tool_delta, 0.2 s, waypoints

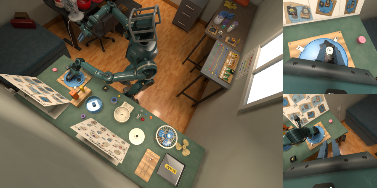R -361 994 899, -58 70 -42, -58 1 81, 15. L -458 1201 641, -58 75 -32, -49 0 87, 25. Base. Camera 1273, 17 91 39, 98 -18 0

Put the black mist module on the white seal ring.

R500500500 L500500500500500499509 B500500500
